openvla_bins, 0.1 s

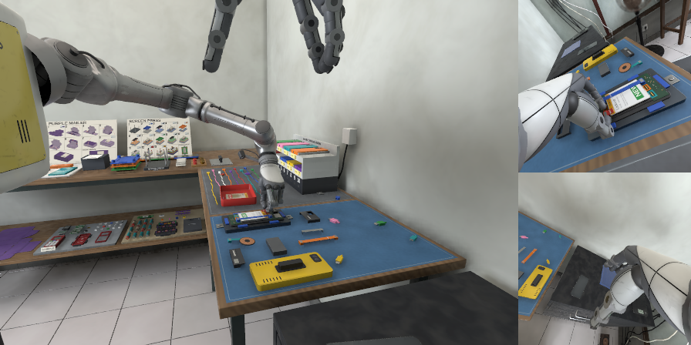R 9 -123 292, 1 97 25, 100 -2 4, 104, tips 9 -10 133, 25 112 135, 7 113 135, -11 113 131. L 24 120 860, -9 98 19, -31 -21 93, 7, tips 17 -34 122, 18 -67 124, 7 -47 79, -11 -43 71. Base. Camera 364, -2 -97 -25

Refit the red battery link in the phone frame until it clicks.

128 128 128 128 128 128 255 128 128 128 128 128 128 128 128 128 128 128 128 128 126 127 128 128 128 16 128 128 128 128 128 128 128 128 128 128 128 128 128 128 128
